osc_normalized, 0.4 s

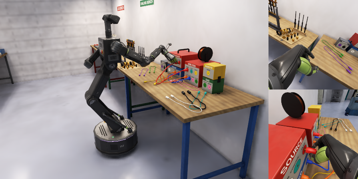R 685 -200 985, 60 -3 -80, -5 -100 0, 6, tips 14 33 124, 15 63 125, 7 45 62, -10 42 56, -22 42 51. L 163 443 969, 54 -61 -58, -75 -67 0, 19, tips 14 -23 124, 15 -71 125, 6 -43 74, -10 -40 66, -21 -39 59. Base. Camera -429 -1994 1457, 31 89 -34, 94 -34 -5

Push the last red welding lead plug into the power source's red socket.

[0.035, 0.007, 0.004, 0.000, 0.000, 0.000, 1.00, 0.000, 0.000, 0.000, 0.000, 0.000, 0.000, 0.000, 0.000, 0.000, 0.000, 0.000, 0.000, 0.000, 0.000, 0.000, -0.006, -0.001, 0.001, 0.000, 0.000, 0.000, 0.61, 0.000, 0.000, 0.000, 0.000, 0.000, 0.000, 0.000, 0.000, 0.000, 0.000, 0.000, 0.000, 0.000, 0.000, 0.000, 0.000, 0.000, 0.000]
